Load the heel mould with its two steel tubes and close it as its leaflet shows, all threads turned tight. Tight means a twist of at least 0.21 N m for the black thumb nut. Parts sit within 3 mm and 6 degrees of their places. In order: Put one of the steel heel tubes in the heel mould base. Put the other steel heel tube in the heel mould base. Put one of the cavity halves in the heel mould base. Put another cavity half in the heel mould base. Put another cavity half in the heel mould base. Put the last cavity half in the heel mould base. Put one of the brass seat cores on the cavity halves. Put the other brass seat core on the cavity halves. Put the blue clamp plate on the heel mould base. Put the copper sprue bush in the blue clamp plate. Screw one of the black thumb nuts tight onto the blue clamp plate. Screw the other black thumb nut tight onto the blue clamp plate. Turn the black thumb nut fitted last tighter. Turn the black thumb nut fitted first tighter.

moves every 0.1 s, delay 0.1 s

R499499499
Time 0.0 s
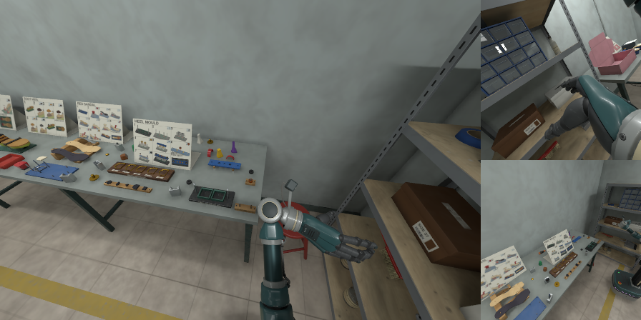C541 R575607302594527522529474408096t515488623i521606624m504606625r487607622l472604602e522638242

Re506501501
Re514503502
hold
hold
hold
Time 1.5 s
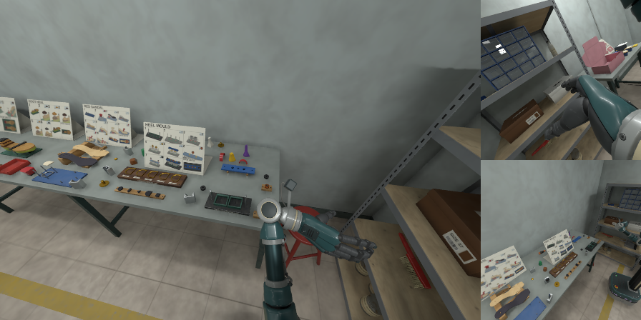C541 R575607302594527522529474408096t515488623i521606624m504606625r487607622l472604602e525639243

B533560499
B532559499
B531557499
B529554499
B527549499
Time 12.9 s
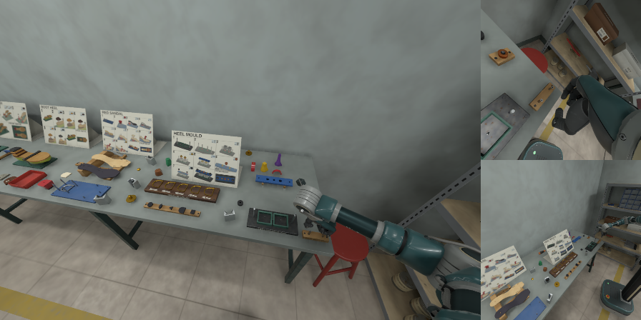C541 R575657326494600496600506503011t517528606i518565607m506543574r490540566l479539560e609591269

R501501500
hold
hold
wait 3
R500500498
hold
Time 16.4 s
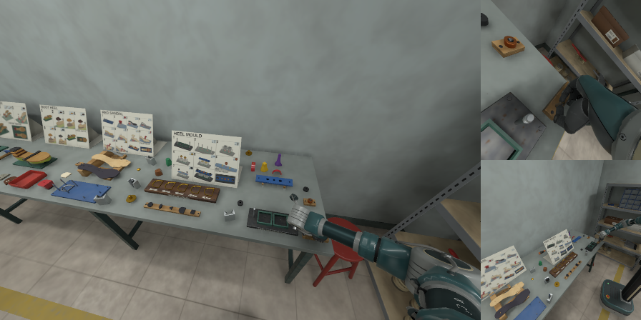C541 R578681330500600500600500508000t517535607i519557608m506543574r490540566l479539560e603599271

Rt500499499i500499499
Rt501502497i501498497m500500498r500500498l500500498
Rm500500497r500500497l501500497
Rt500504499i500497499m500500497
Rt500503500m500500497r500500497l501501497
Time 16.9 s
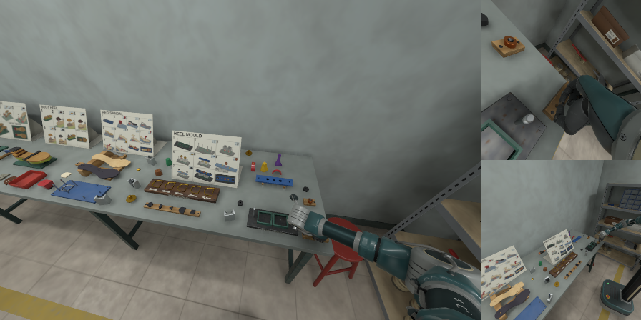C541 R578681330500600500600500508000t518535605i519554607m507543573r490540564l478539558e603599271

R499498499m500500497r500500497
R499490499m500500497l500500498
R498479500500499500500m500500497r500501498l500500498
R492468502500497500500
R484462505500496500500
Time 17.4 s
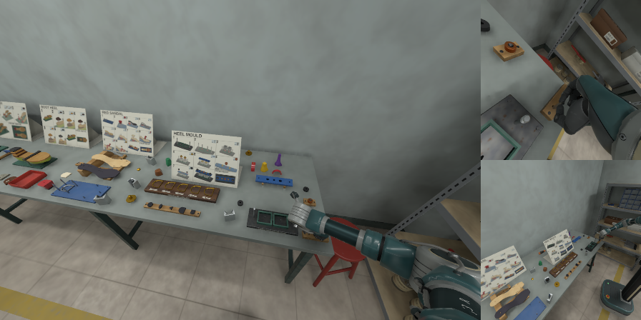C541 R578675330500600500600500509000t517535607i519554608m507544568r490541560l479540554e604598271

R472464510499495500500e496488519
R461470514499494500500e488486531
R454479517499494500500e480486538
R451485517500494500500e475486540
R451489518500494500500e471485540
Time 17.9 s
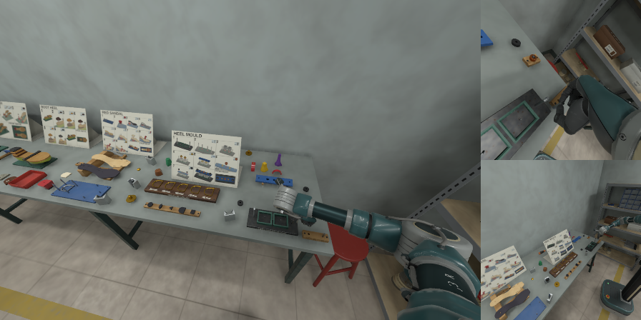C541 R562661336499600499598501518000t517535607i519554608m507543567r490541560l479540554e600591283

R451491518499494501500e467483539
R451496518499494501500e463484537
R453504517500494500500e462494529
R462517514500495500500
R473528509500495500500
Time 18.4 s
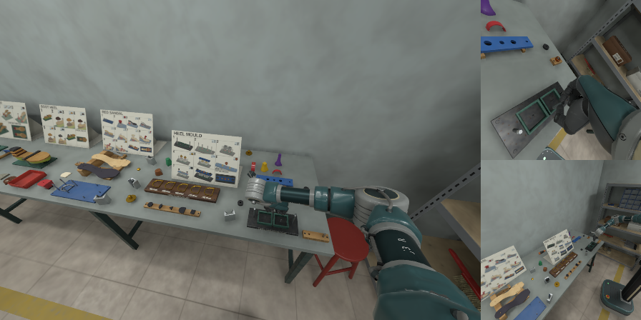C541 R535659347499600499596501529000t517535607i519554608m507543567r490541560l479540554e582584302

R486528503500496500500
R495521500
R499511499
hold
R499500499
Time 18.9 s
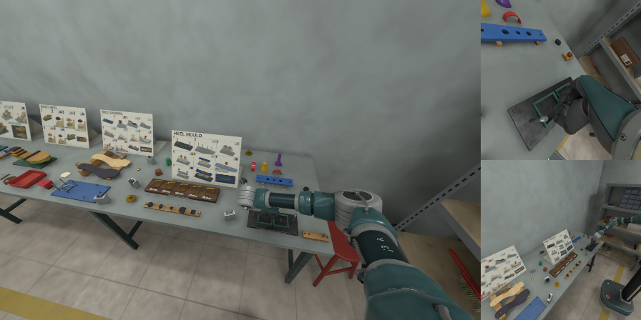C541 R530670349499600498594501533000t517535607i519554608m507543567r490541560l479540554e573590304

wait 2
R500502499502500499500
R500504499503500497500
R500505499503500496500
R500505499503500497500
R499503499502500498500
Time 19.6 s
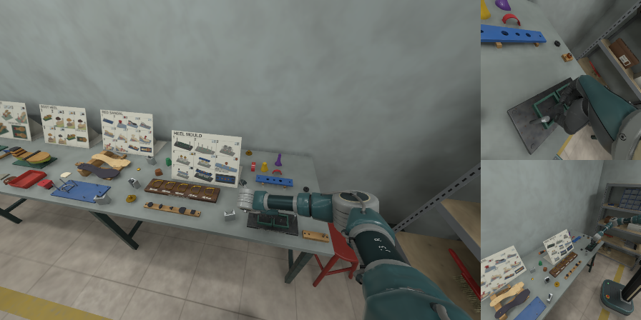C541 R531672349503600501594497533000t517535607i519554608m507543567r490541560l479540554e572591304

hold
hold
hold
R500502499501500500500
R501504499
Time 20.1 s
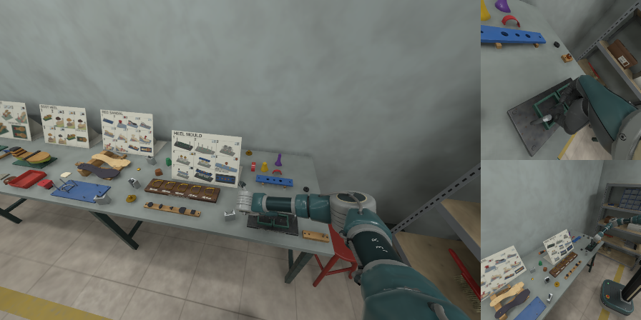C541 R531673349504600503594495533000t517535607i519554608m507543567r490541560l479540554e571592304

R500505499
R500503499
R499501499
hold
hold
R499504499
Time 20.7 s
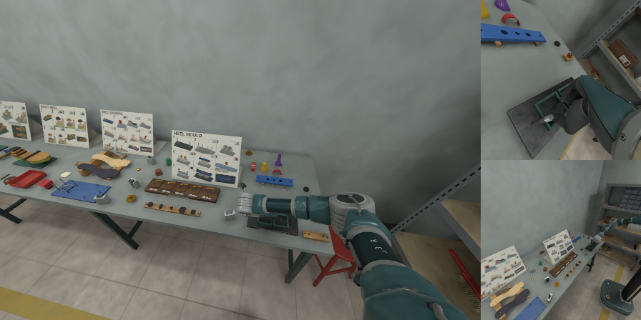C541 R531675349504600504594495533000t517535607i519554608m507543567r490541560l479540554e571592304

R499508499
R499509498
R499508499
hold
R499501499i501496498m500501499r500501499l500501500
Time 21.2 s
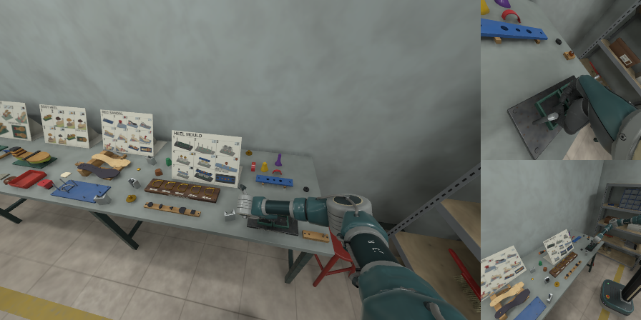C541 R531678349504600504594495533000t517535607i519554608m507543567r490541560l479540554e569594304

hold
hold
Rt500501499i500498499
R499498499t500501500i499500500m500499501r500499500l500499500
Rt500499500i500501500
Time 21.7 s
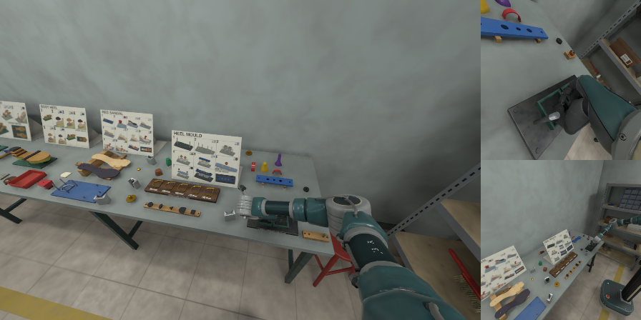C541 R531679349504600504594495533000t517535607i519554608m507544566r490542559l478541554e569594304

Rt500498500i500502500
Rt500497500i500503499
R499498499t500497501i499503500
R499489498t500493500i499509500m500500503r500500502l501500502
R501481496t500496499i499508500m500500505r500499504l501499504
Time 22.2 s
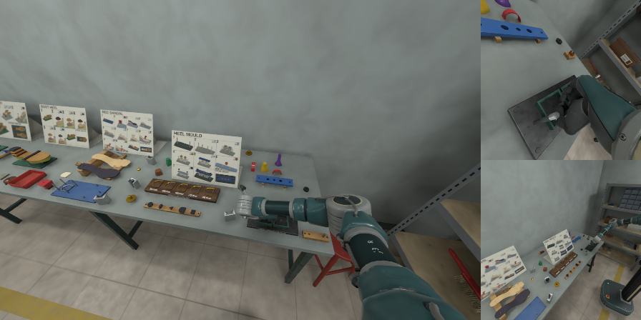C541 R531678349504600504594495533003t517532607i519557608m507543567r490541559l478540554e569594304

R509479484500502500500t500498499r500499504e517486500
R518482469500504500500m499500504r500500504l500499503e526483496
R524488458499505501500r500500502
R526495454499505501500r500500502l500500502
R528500452499505501500
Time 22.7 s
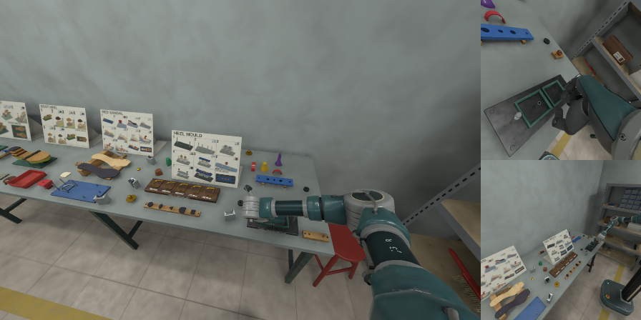C541 R536669340504600504595495530011t517528606i518565608m506543573r490540564l479539558e580587301

R529501455499505501500
R535501462499505500500
R542502472499505500500
R549502488499505501500
R551501502499505501500m500500501
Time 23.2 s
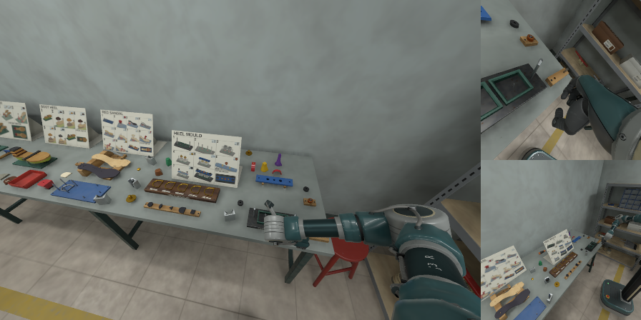C541 R556669318503600502598497520011t517529606i518565608m506543574r490540566l478539560e598585289

R551500512499505501500
R550500516499505501500
R548500517500505501500
R543500515500504500500
R533500512500503500500
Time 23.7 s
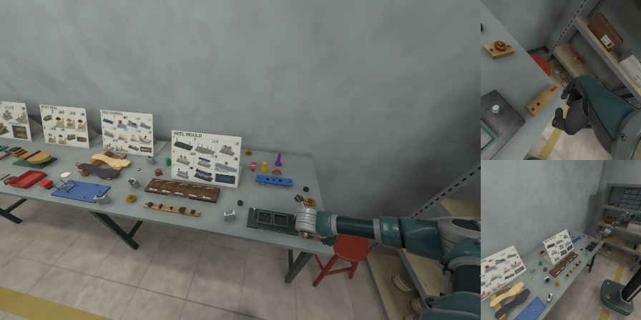C541 R582670323500600500599500511011t517529606i518565608m506543574r490540566l478539560e610577277

R522499508500502500500
R511499503
R503499500
hold
hold
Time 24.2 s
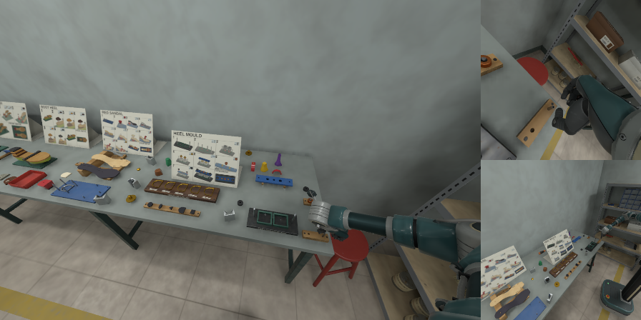C541 R593670327500600500600500508011t517529606i518565608m506543574r490540566l478539560e612575274

R498510499
R498520500500501500500
R498523500
R499519499
R499511499
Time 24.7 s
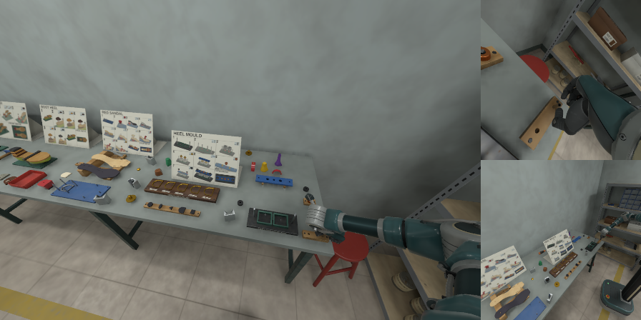C541 R593678327500600500600500507011t517529606i518565608m506543574r490540566l478539560e610578276

R499503499
hold
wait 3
R499500499t500505500i500495500
R500501499
Ri500495500
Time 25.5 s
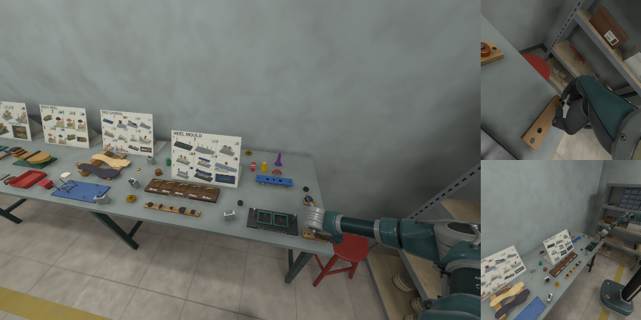C541 R593680327500600500600500507010t517529606i518565608m506543574r490540566l478539560e609580277

Ri501495500
Rt500501500i501495500
Rt500501500i501495500
R499499500t500503500i500495500
Rt500503500i500495500
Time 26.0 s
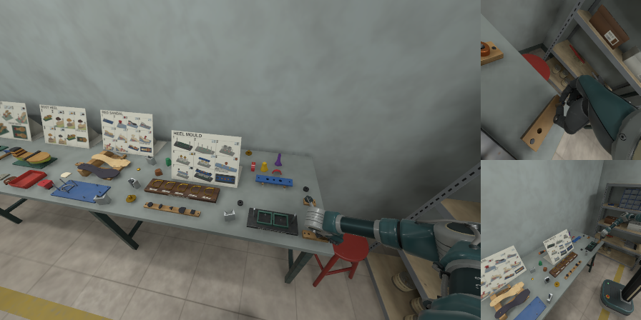C541 R593681327500600500600500507000t517534606i519556608m506543574r490540566l478539560e609580277

Rt500501500i500497499
Rt501500499i501498498m500501499l500500499
Rt501502498i501497497m500500497r500500497l501500497
Rt501504498i501496498
Rm500500497r500500497
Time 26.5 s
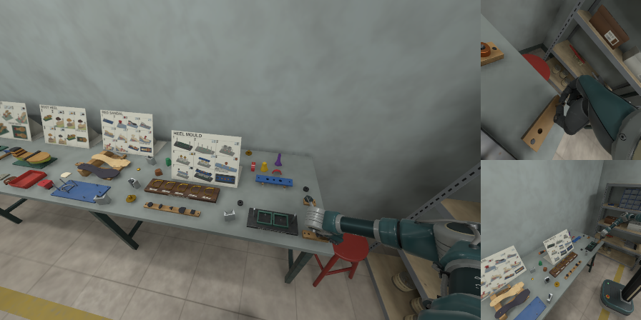C541 R593680327500600500600500507000t518535606i519554608m506543572r490540564l479539558e609580277

Rt500503499m500500497r500500497l500501498
R499497499m500500497
R499488499m500500497r500501498l500501498
R497477499e506487497
R491465501
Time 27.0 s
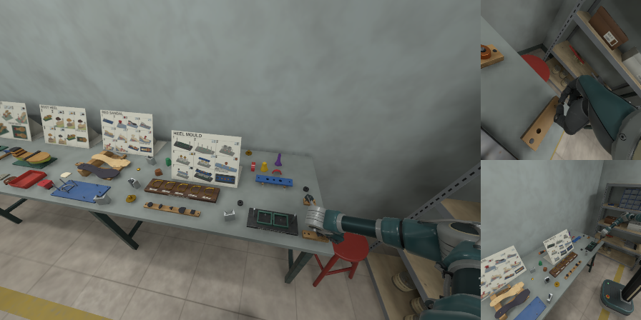C541 R593677327500600500600500507000t518535606i519554608m506543568r490540560l479540555e609579277

R483457505m500501499r499501499l500501499
R472457510
R463462515
R455469518
R452474519
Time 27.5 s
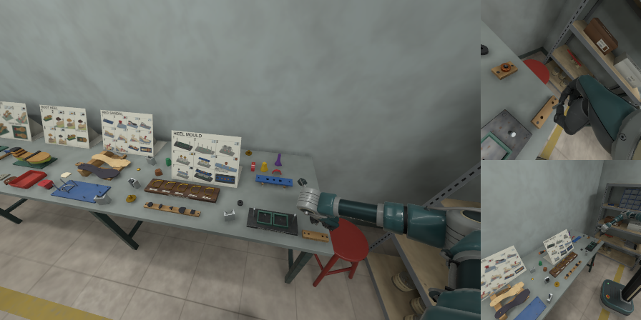C541 R580657333500600500600500507000t518535606i519554608m506544567r490541559l478541554e609573280

R450479519
R450485519499500500500
R453501518
R459520516
R471536510
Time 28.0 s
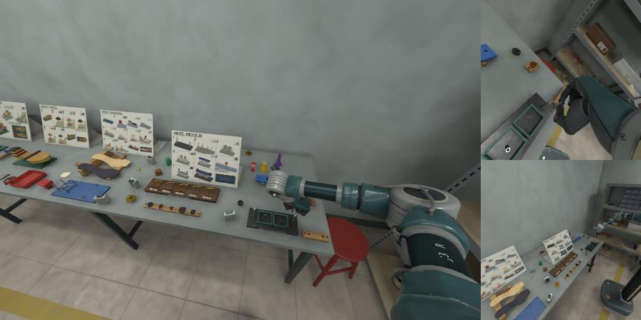C541 R557651342500600499600500507000t518535606i519554608m506544567r490541559l478541554e594576296

R484543505
R494537501
R499526500
R500513499
hold
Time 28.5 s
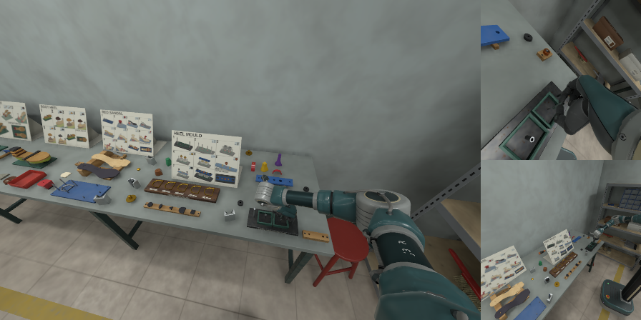C541 R549670346500600499600500507000t518535606i519554608m506544567r490541559l478541554e583585301

hold
hold
R499502499501500498500
R499505498502500497500
R499507498502500496500
R500507498502500496500
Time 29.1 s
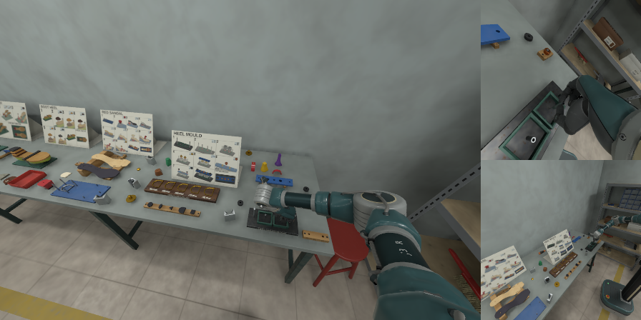C541 R549671346502600500600498507000t518535606i519554608m506544567r490541559l478541554e582587301

R499506498
R499505498
R500503499
hold
hold
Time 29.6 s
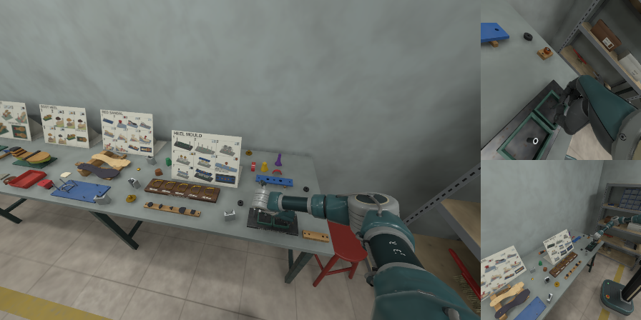C541 R550674345506600502600494507000t518535606i519554608m506544567r490541559l478541554e580589301

hold
R499503499
R499507499
R499509498
R499508499
R499504499
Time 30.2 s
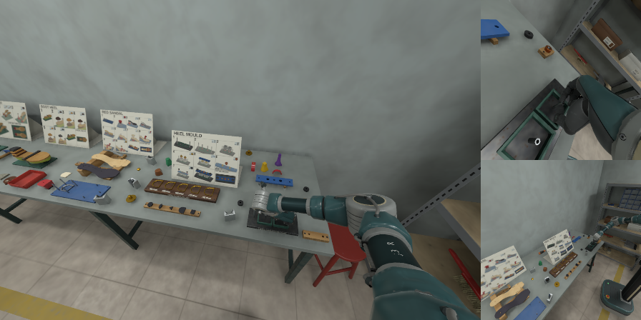C541 R550677345506600502600494507000t518535606i519554608m506544567r490541559l478541554e579590301

R499501499
hold
hold
R499499499t500502499i500499499
Rt500500501i500499500
Rt500499500i500501500
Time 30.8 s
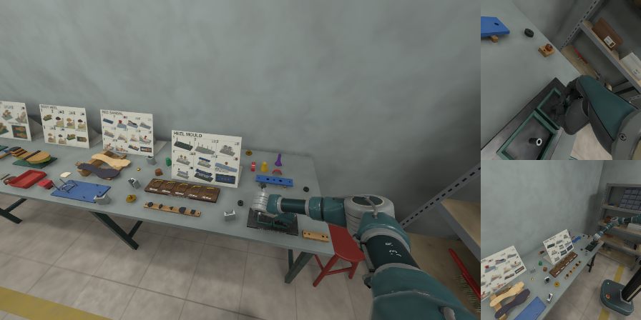C541 R550678345506600502600494507000t518535606i519554608m506544567r490541559l478541554e579591301

R499499499t500498500i500502500
Rt500497500i500503500
R499497499t500497500i500503500
R499489499t500493501i499509500m500499503r500500502l500500502
R497479499501500500500t500496500m500499505r500498503
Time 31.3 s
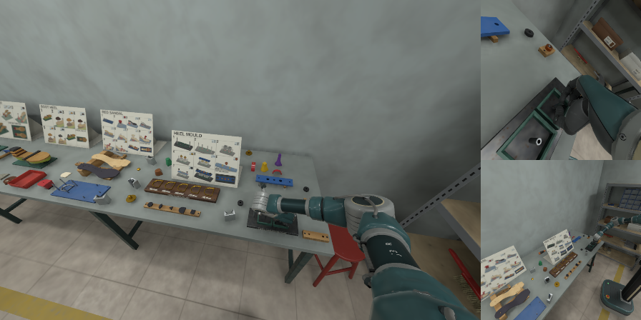C541 R549678345506600502600494507004t517532606i519557608m506544567r490541559l478541554e579590301

R488470499504499501500t500498500m500500506r501498504
R476466499506499501500i499502500m500500504l501498503
R465466499507498501500m500500503r500500502l501498503e490487511
R457469499507498502500r500500502e481482517
R454471499508498502500l500500502e476478520
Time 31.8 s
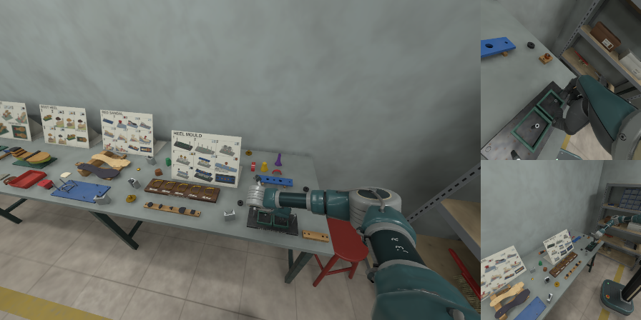C541 R540663346504599510600495509011t517528607i518565608m506543573r490539564l479539558e579585304

R454472499508497502500r500501501e472474521
R457473499507497502500r500501501l500500501e471474519
R461476500506498502500e469473517
R470482499505499501500e474480512
R479487499504499501500e483486507
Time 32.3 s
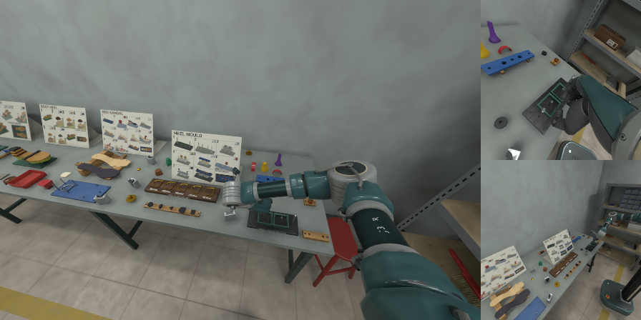C541 R520650346500597523599497512011t518529607i518565608m506543574r490540566l479539560e565571314

R490493499e493492503
hold
R499500499
hold
hold
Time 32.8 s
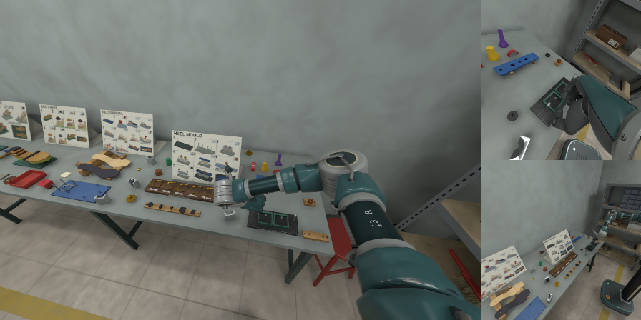C541 R513646347498596527599498513011t518529607i518565608m506543574r490540566l479539560e560568316

Rt500498504i499504505m500500504r500500501
Rt500487514i499516515m499502520r500497512l501498505
Rt501475517i501531516m498522542r498512541l501500525
Rt501467512i504531510m498555545r496539553l497524546
Rt498472504i501523501m499553530r496565541l492559539
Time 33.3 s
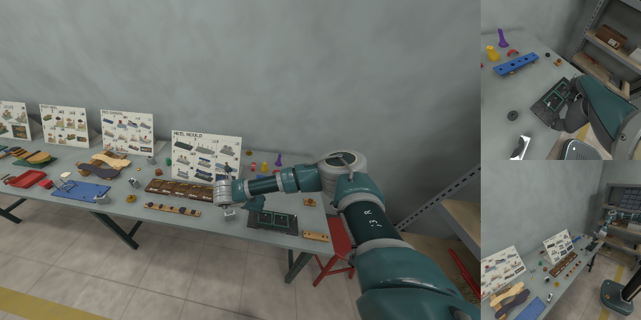C541 R513646347498596527599498513033t518516620i516583623m505546596r490538582l480536568e560568316

Ri503509499m500537509r499549517l492562517
Rt497493499i502504499m500518500r501526501l497538498
Rr501512498l500515494
Rl500506497
Rr500506499
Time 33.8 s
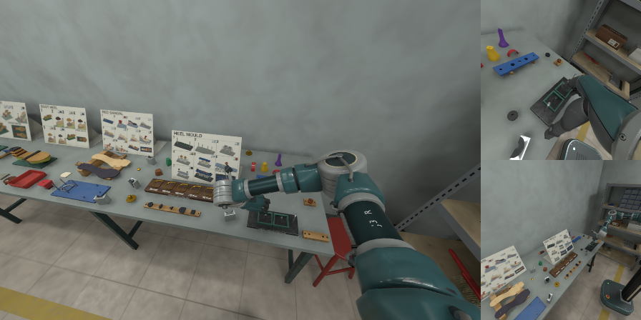C541 R513646347499596527599498513096t515488623i521606624m504604626r488601623l472600605e560568316

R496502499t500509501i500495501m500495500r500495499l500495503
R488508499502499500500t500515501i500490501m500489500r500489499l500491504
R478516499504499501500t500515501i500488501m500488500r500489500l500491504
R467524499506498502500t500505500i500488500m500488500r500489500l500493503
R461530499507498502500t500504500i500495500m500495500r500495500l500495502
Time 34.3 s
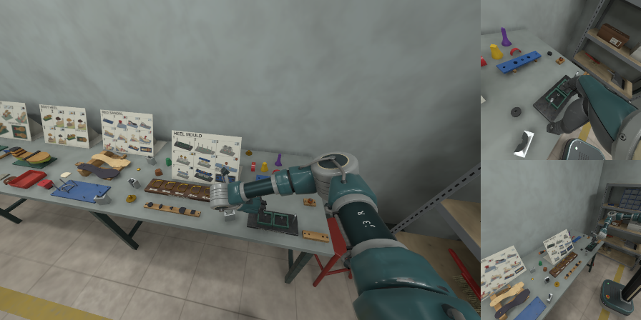C541 R509648347498596528599498514084t515499624i521598625m504598625r488598621l472596606e555570316

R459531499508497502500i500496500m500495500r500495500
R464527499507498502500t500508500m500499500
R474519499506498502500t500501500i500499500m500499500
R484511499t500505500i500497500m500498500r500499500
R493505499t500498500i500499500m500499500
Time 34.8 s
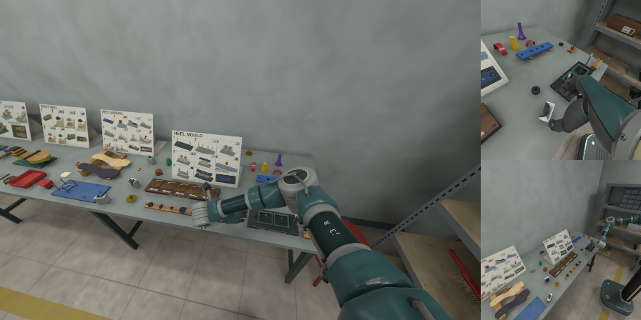C541 R490664347493591540598499518066t515508624i521589625m504589625r488589622l472590609e538582314

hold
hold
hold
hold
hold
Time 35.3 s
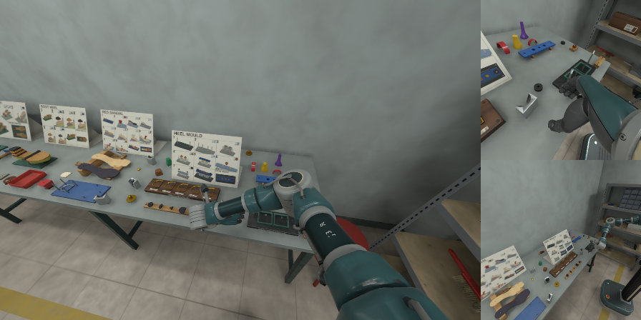C541 R488665347493591541598500518066t515506624i521588626m504588625r488589622l472590609e536583314

R503494502501502500500
R507488506501504500500
R511482510500506500500
R513479511500507500500
R512481509500507500500
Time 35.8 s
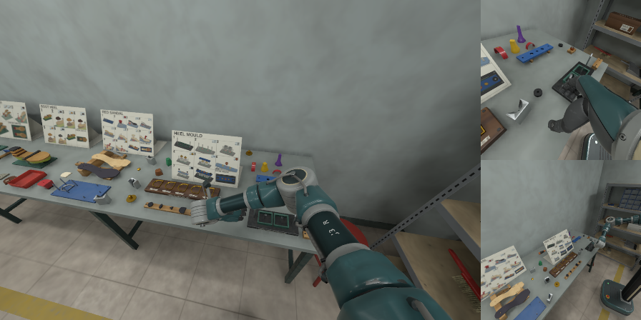C541 R491661350495591542599500513067t515506624i521588626m504588625r488589622l472590609e538580315

R508486506500505500500
R503493503
R500497500
hold
hold
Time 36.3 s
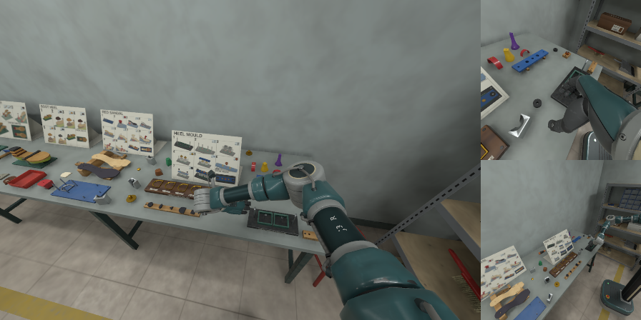C541 R495655353498591542600500506067t515506624i521588626m504588625r488589622l472590609e541577316

B500500501
B503502511
B509506528
R498500500 B514509543
B515510547
B512509539
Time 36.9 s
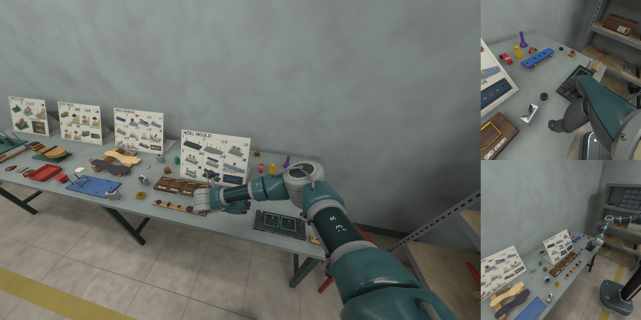C541 R494655354497591542600500506067t515506624i521588626m504588625r488589622l472590609e540577317

B507505520
hold
hold
hold
hold
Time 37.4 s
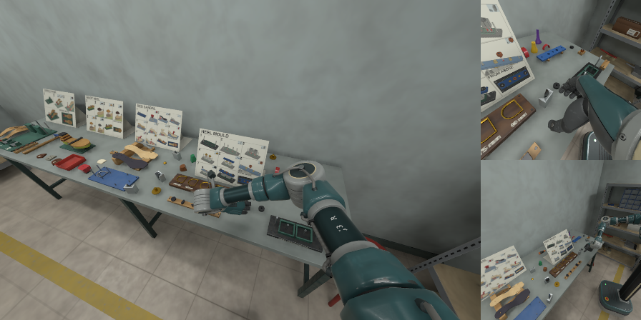C541 R495655353498591542600500506067t515506624i521588626m504588625r488589622l472590609e542577316

hold
hold
hold
hold
hold
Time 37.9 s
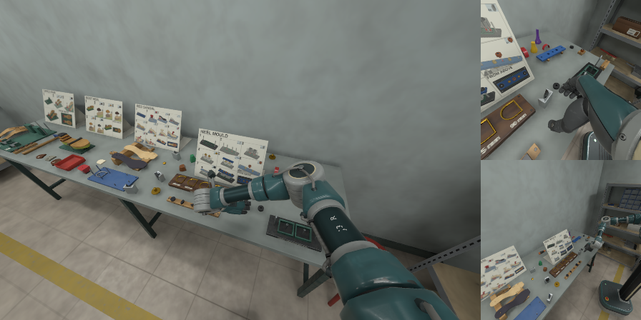C541 R495655353498591542600500506067t515506624i521588626m504588625r488589622l472590609e541577316

hold
R504505504500503500500
R510511509500506500500
R517518514500509500500
R520520517500511500500
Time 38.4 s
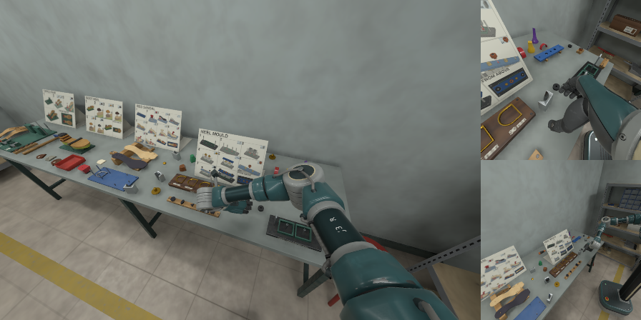C541 R498658356500591542600500500067t515506624i521588626m504588625r488589622l472590609e541578316

R517518515500510500500
R512512510500507500500
R506506504
R501501501501501500500
R499500499
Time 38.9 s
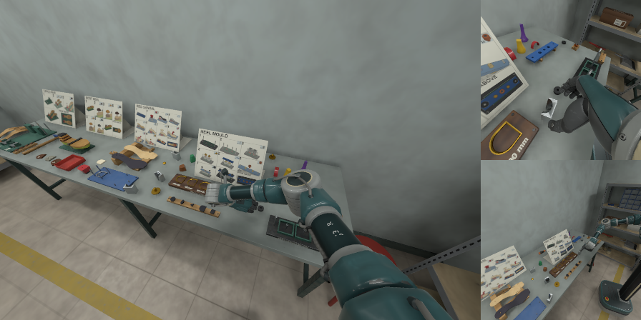C541 R505665362505591542599500487067t515506624i521588626m504588625r488589622l472590609e541583314

hold
hold
R500505502
R501512505
R501517507
R501518509500499500500
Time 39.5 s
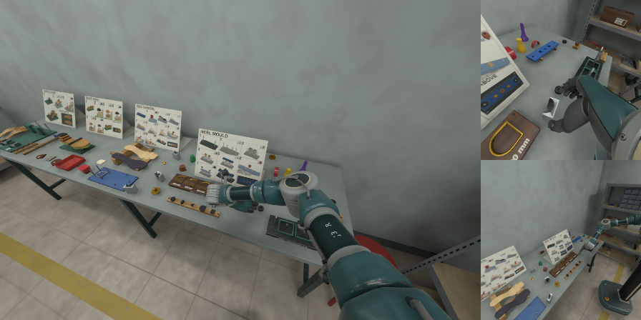C541 R506668364505591542599500487067t515506624i521588626m504588625r488589622l472590609e539585314

R500516508
R500512506
R500506502
R500502499
hold
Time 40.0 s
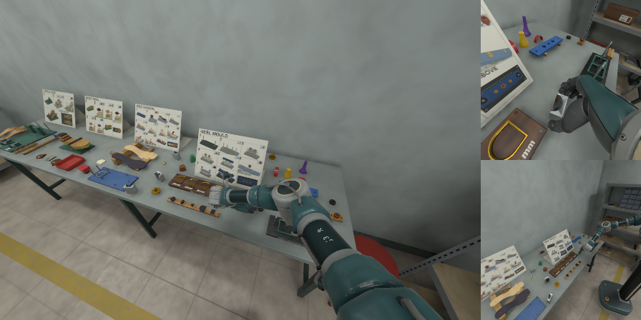C541 R506675367505591542599500488067t515506624i521588626m504588625r488589622l472590609e535589311

hold
R499500500t500503500i500498500m500497500r500497500l501496500
R499501500t500505500i500496500m500495500r500495500l501493500
Ri500495500m500495500r500495500l500494500
Rt500504500i500496500m500495500r500495500l500494500
